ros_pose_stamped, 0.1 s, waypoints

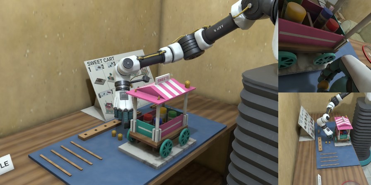R 347 -491 69, 0 0 -100, 52 85 0, 10, tips 15 34 124, 24 57 125, 6 59 125, -10 43 56, -22 41 51. Base. Camera 1022 394 617, -60 -72 -34, -78 63 3
pose: {position: {x: 0.3467, y: -0.4906, z: 0.0692}, orientation: {x: 0.269, y: 0.963, z: 0.001, w: 0.002}}
gripper: {position: 0.0095}
thumb: {thumb_x: 0.0150, thumb_y: 0.0338, thumb_z: 0.1235}
index: {index_x: 0.0237, index_y: 0.0573, index_z: 0.1252}
middle: {middle_x: 0.0065, middle_y: 0.0593, middle_z: 0.1249}
ring: {ring_x: -0.0101, ring_y: 0.0433, ring_z: 0.0557}
little: {little_x: -0.0218, little_y: 0.0415, little_z: 0.0510}
base: {forward: 0.0000, left: 0.0000, turn_left: 0.000}

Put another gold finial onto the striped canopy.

pose: {position: {x: 0.3671, y: -0.5020, z: 0.1466}, orientation: {x: 0.172, y: 0.985, z: 0.003, w: -0.003}}
gripper: {position: 0.0000}
thumb: {thumb_x: 0.0159, thumb_y: 0.0430, thumb_z: 0.1208}
index: {index_x: 0.0230, index_y: 0.0514, index_z: 0.1228}
middle: {middle_x: 0.0062, middle_y: 0.0564, middle_z: 0.1233}
ring: {ring_x: -0.0102, ring_y: 0.0436, ring_z: 0.0555}
little: {little_x: -0.0211, little_y: 0.0406, little_z: 0.0519}
base: {forward: 0.0001, left: 0.0000, turn_left: 0.000}
